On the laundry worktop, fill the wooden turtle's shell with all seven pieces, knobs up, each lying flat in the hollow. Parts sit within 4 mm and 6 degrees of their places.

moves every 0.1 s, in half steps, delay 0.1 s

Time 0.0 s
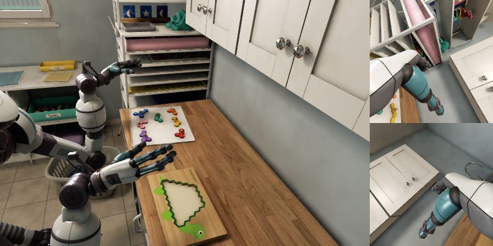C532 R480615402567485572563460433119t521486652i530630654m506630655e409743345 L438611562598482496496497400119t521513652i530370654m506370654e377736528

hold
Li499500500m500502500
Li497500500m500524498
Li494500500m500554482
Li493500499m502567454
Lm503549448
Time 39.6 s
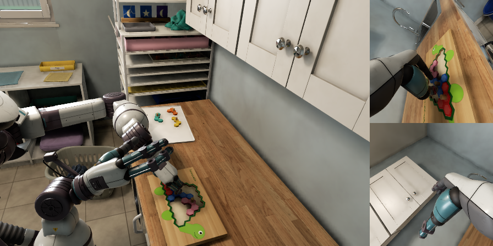C532 R478594379566481572561459433119t521486652i530630654m506630655e419728327 L496681427539589523436508576011t521464653i523420655m509446586e415654539

L466472581500454500500m500500503e477476531
L459480602500440500500m500500503e472476536
L453490615499432502500m499500503e470478537
L450498620499428502500e471484533
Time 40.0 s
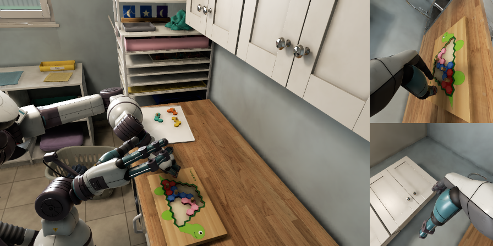C532 R478594379566481572561459433119t521486652i530630654m506630655e419728327 L489675443530589533416509553010t521463653i523420655m509446589e410650545

L450500625501426503500m500500503e472488531
L450500625501426503500m500500502e469480532
L450498625502428501500e462444533
L451500627504428502500e455412534
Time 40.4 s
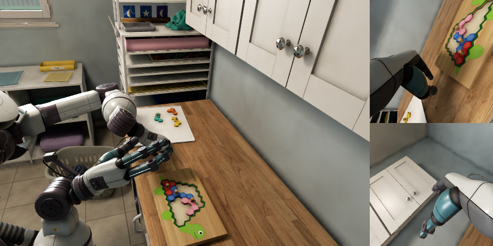C532 R478594379566481572561459433119t521486652i530630654m506630655e419728327 L478675469510590542400508505010t521463653i523420655m509446593e403647553

Re507500499 L451500627503426504500e447394533
L451502627501426503500e443392526
L451504627499428502500e437400526
L451510627499430502500e439416522
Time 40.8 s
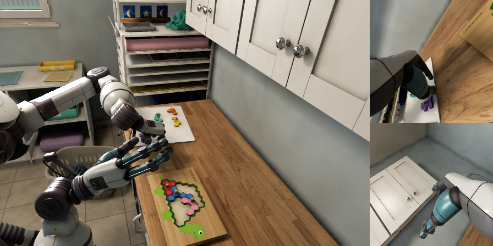C532 R478594379566481572561459433119t521486652i530630654m506630655e419728327 L467675495487590542411508455010t521463653i523420655m508446593e392628560

L454516617501434503500e447428515
L461520601502444501500e456452513
L474520574502460501500e472484513
L484518548500474500500e484500510
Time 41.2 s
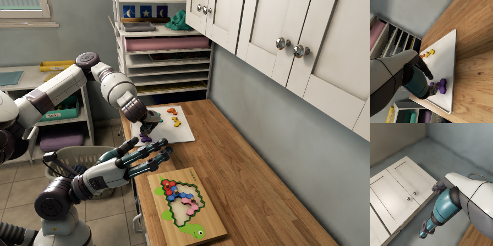C532 R478594379566481572561459433119t521486652i530630654m506630655e419728327 L456678519470590531440507420010t521463653i523420655m508446593e380614565

L491516524500486500500
L496512509
L500506500
hold
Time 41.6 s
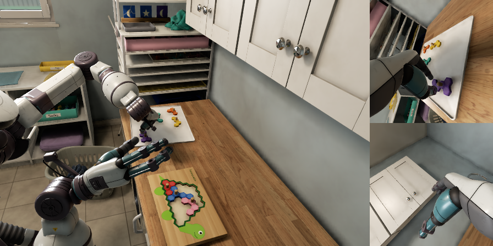C532 R478594380566481572561459433119t521486652i530630654m506630655e419728327 L454681525466590527451507413010t521463653i523420655m508446593e378614567

hold
hold
L499506502
L501512503
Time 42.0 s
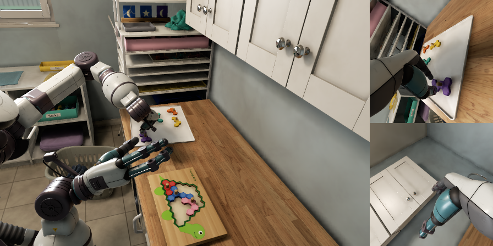C532 R478594379566481572561459433119t521486652i530630654m506630655e419728327 L454682525466590527450507413010t521463653i523420655m508446593e378614566

L501520503
L501524503
L499524502
L499518502t500499500i500503500
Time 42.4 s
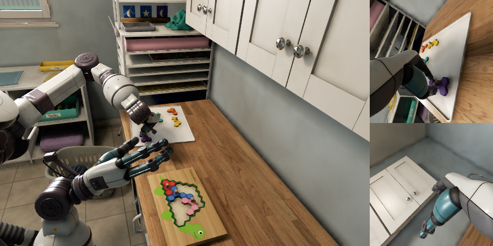C532 R478594379566481572561459433119t521486652i530630654m506630655e419728327 L454686526466590527450507413010t521463653i523420655m508446593e378616567

L500512500t500495500i501506500
Li501506500
L500502500t500496500i501506500
Lt500496500i500506500
